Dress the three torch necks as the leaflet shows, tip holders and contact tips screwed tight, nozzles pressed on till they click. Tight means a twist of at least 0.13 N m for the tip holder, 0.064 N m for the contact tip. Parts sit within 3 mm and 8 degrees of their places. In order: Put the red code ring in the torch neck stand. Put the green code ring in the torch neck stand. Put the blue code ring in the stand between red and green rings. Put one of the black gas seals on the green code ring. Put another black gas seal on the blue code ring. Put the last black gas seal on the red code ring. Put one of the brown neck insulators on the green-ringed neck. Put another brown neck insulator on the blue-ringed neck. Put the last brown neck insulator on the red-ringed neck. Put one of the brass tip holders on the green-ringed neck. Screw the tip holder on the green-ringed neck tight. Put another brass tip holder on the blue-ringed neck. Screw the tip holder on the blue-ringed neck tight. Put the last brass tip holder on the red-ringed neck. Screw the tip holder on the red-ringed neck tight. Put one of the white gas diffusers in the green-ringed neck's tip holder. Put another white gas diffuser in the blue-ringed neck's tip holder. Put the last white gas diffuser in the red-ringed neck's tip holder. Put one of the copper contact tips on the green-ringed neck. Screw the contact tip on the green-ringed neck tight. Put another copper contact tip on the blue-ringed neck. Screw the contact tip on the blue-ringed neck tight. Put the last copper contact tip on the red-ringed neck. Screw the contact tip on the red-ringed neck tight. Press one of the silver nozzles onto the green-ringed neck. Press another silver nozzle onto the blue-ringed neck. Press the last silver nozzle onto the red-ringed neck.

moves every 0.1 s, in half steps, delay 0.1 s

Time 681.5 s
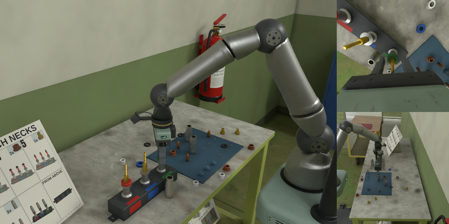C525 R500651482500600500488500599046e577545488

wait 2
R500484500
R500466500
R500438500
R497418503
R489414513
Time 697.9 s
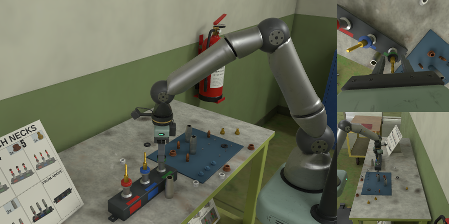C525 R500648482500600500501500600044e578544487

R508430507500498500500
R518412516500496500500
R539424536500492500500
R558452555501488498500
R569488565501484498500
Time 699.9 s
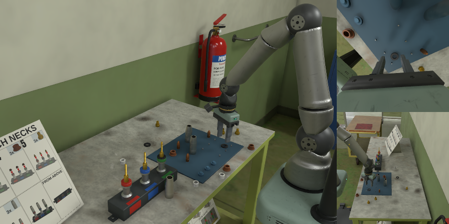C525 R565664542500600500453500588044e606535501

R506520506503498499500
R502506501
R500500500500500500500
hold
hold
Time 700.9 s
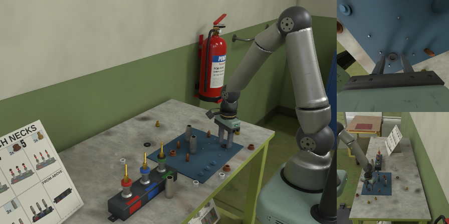C525 R566672544500600500452500587044e601538507

R500504500
R500502500
R500502500500500500460
R500500500500500500460
R500500500500500500468
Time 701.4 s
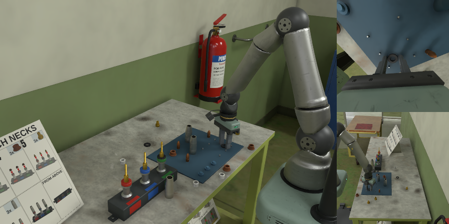C525 R566673544500600500452500587029e600539508

hold
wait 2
R498482499
R497460497
R488436485
R473422474
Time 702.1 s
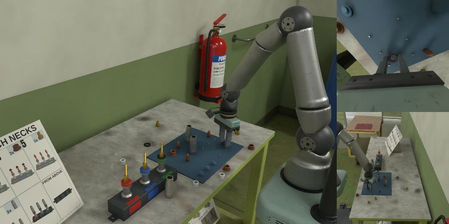C525 R565669544500600500452500588029e603537505

R446426465
R423440458
R417454445
R423464434
R429468428
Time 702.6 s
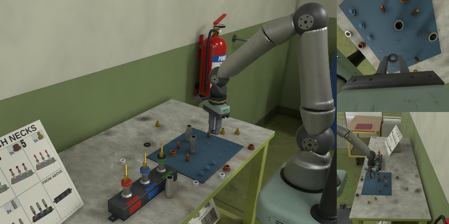C525 R550650533500600500452500588029e608534495

R432468425
R439468423
R446470423
R445468425
R438468427
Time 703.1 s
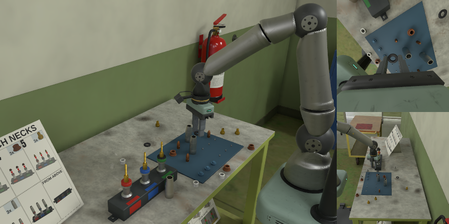C525 R532641512500600500452500587029e605534490

R434468427
R431468429
R430468430
R430468432
R430468430
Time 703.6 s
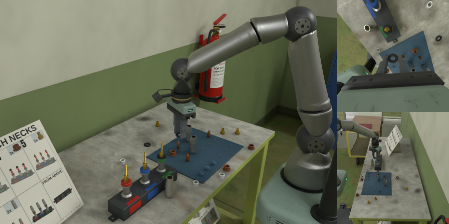C525 R513632492500600500452500587029e596536489

R429470430
R429470430e444524479
R432474431
R441498438
R451524452
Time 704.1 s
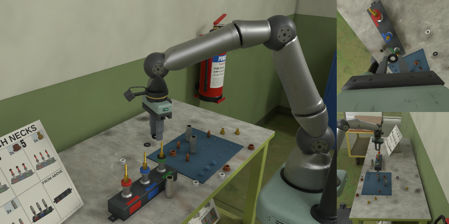C525 R494624472500600500452500587029e581543485

R469538473
R489536490
R498522499
hold
R502500501
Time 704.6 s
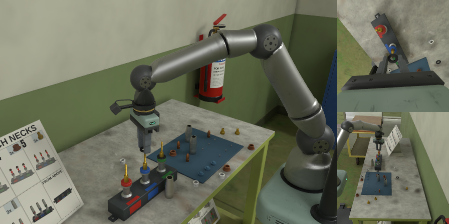C525 R487631466500600500451500587029e572548482

hold
R500502500
R500514500
R502528501
R502542501
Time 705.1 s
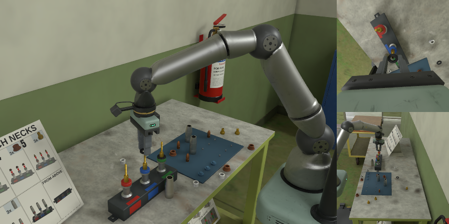C525 R487633466500600500452500587029e572548483

R502552501
R500550500
R500540500
R500530500
R500526500
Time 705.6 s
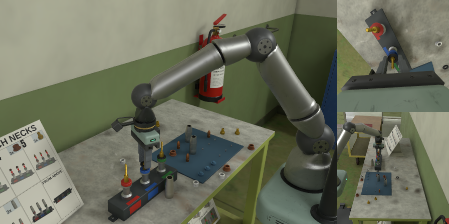C525 R487646466500600500452500587029e569551483

R500516500
hold
hold
R500502500500500500515
hold
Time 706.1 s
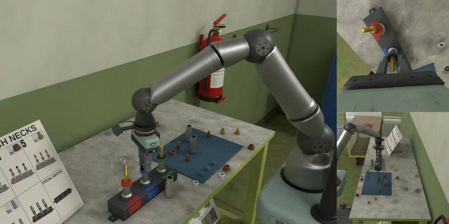C525 R487648466500600500452500587029e568551483

hold
R500498500
hold
hold
hold
R500482500
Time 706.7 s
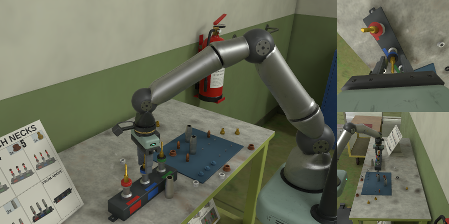C525 R487648466500600500452500587044e568551483

R499458502
R499430510
R499412523
R498416550
R498440575
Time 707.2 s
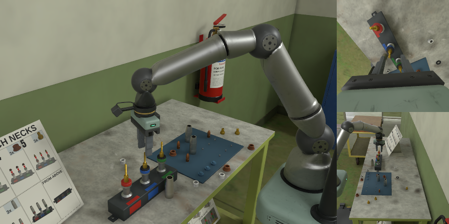C525 R487631469500600500451500587044e572548484

R496474594
R496502602
R494522606
R496534602
R498538602
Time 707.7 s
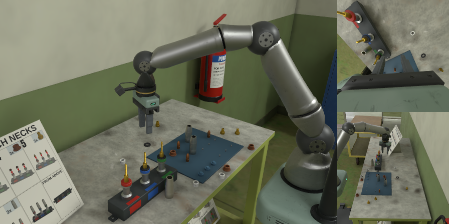C525 R486629496500600500452500587044e574548492

R498536602500502500500
R496536602
R494536599
R497540598
R498548596
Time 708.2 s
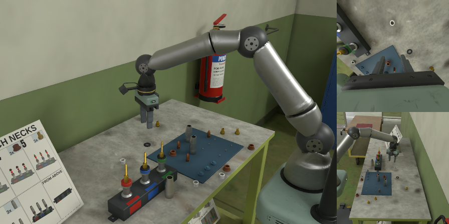C525 R485640525500600499452501588044e569553504

R497562585502502501500
R497576573
R497588552
R499592534
R499576516
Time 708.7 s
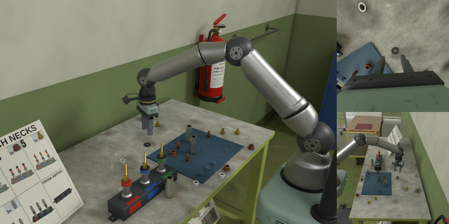C525 R484660544500600500453500588044e563564515

R500550506
R499524502
R500506500
hold
hold
